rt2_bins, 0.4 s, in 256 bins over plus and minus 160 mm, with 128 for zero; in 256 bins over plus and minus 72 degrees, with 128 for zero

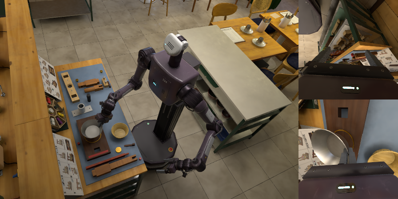R 519 -134 123, 37 -2 -93, -92 8 -37, 5. L 312 350 41, 42 -58 -70, 91 27 32, 110. Base. Camera 867 584 1490, -46 -41 -79, -77 62 13

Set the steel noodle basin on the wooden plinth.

0 128 127 103 128 128 128 254 128 128 102 128 128 128 0 128 128 128
